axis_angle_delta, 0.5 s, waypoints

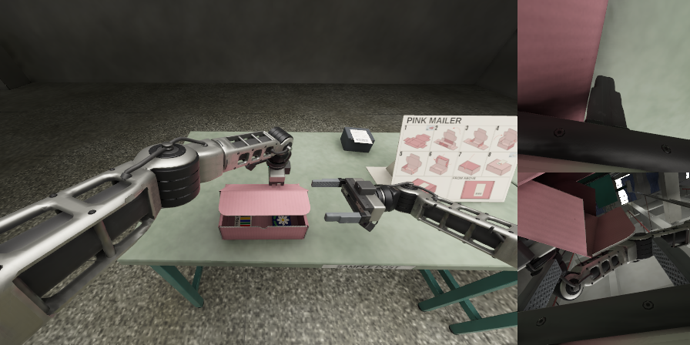R 407 -161 174, -1 100 0, -99 -1 14, 110. L 566 -55 58, 17 0 -99, 99 0 17, 0. Base. Head 0 43. Camera 123 0 528, 73 0 -68, 0 -100 0

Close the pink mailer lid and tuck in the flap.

right position: 0.2 0.2 0.0; rotation: 0.00 -1.00 0.00 5.8
left position: 0.0 0.0 0.0; rotation: 0.12 -0.99 -0.01 0.2
base: 0.0 0.0 0.0
head: 0.1 -0.1
